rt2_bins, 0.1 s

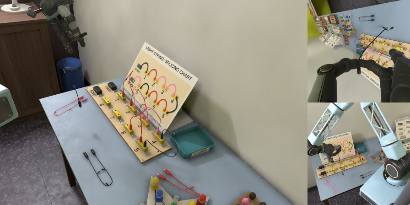R 544 81 406, -5 -73 -68, 41 61 -68, 0, tips 0 -10 157, 30 95 176, 0 7 161, -30 103 174. Base. Camera -15 -559 751, 70 36 -61, 52 -85 9

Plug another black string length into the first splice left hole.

0 127 131 128 124 146 143 255 128 128 128 128 128 128 128 128 128 128 128 128 128 128 128
